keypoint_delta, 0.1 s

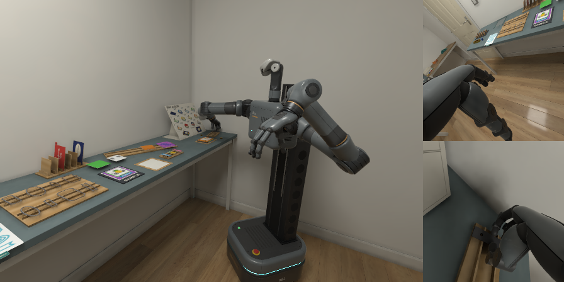R 56 442 1910, 16 98 -9, 53 -1 85, 6, tips 17 29 107, 25 60 109, 6 44 72, -13 41 63. L 196 212 661, 0 100 0, 94 0 33, 96, tips 17 13 122, 29 -106 123, 6 -107 125, -18 -107 121. Base. Camera 1257, 1 27 96, 100 -3 0

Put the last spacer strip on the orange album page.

R500501500503499505497499495t501504499i500496499m500500498r500500498 L500500500 B500500500
